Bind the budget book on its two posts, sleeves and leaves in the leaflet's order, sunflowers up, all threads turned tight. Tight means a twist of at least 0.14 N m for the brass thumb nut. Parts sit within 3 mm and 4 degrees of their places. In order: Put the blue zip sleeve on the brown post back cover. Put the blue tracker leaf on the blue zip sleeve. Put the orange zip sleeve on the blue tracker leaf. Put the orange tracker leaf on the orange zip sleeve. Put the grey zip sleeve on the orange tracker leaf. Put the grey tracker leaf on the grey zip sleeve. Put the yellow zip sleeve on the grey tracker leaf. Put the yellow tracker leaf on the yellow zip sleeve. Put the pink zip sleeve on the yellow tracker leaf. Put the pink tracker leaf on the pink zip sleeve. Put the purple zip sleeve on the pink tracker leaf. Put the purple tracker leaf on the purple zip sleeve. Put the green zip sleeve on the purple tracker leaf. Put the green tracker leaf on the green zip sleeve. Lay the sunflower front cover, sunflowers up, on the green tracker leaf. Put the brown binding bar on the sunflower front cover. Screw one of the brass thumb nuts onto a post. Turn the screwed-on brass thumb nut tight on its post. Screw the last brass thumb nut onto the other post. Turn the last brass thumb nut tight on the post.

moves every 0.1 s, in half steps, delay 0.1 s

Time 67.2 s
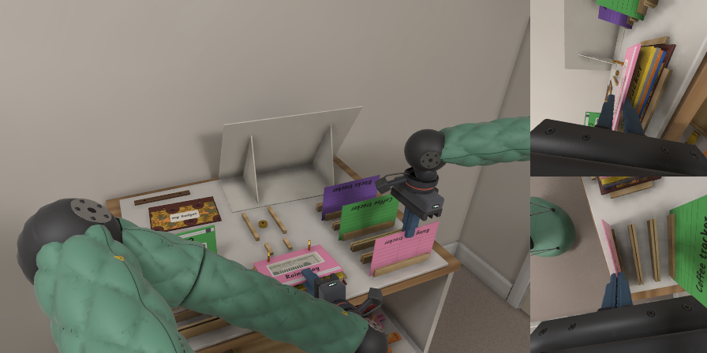C531 R579650435500600500463500593000e698566401 L519664416464517592506599484016e438581347

R475422484505500502500 L499466460491500496500
R459410474511500503500e474462498 L484444461483500493500e465454455
R448408467512500505500e467454497 L471430468479500491500e451438435
R444414464514500504500e463458499 L463428477475500491500e444438421
R441424466520500507500e461460499 L456434483471500488500e443444412
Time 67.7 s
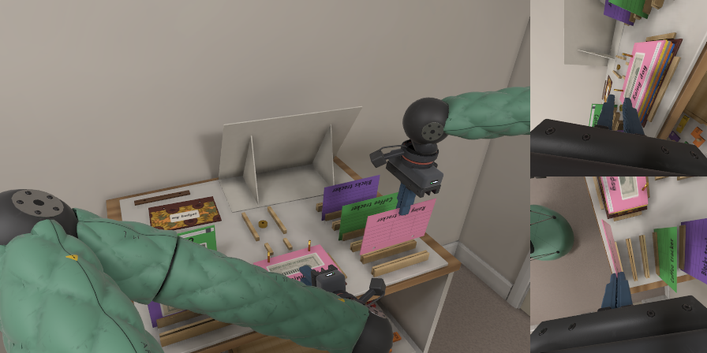C531 R570628429497600507463492593000e695555399 L516651407465531588511595471016e431572337

R437436468526500511500e462460498 L453442485470498487500
R444466476530500513500e466470500 L452456487471500488500
R450490484534500513500 L450466488469500489500
R457504487534500513500 L450480491468500488500
R459510488534500513500 L449488494470500487500
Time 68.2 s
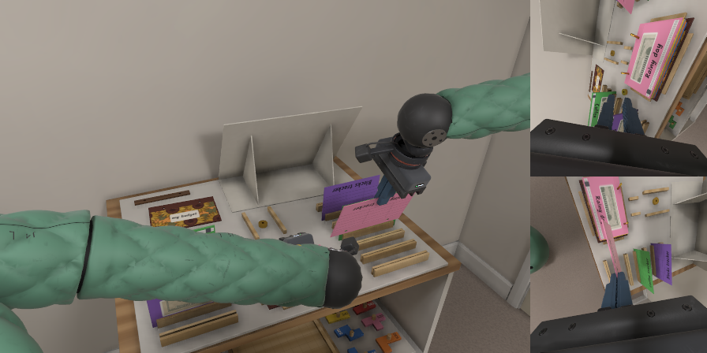C531 R555618423487593534466463587000e687545397 L503639403470558575521581446016e417558313

R458512486535500515500 L446492493469500489500
R458508486535500515500 L448494492469500489500e479496452
R461510487534500513500 L448494492470500487500e482496455
R462514489536500512500 L448494492470500487500
R460522490536500512500 L448494492469500489500
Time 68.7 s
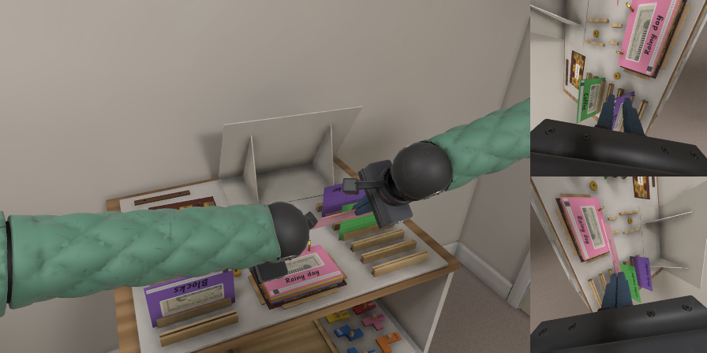C531 R544621420476577559472436572000e677542399 L490638402477579557529562427016e408556295

R459530491535500515500e427518533 L448494492469500489500
R459538492535500515500 L449494494469500489500
R460544494537500514500 L449492494469498489500
R460550494537500514500 L451492493469498489500
R461554496534500513500 L451492490471500488500e495512498
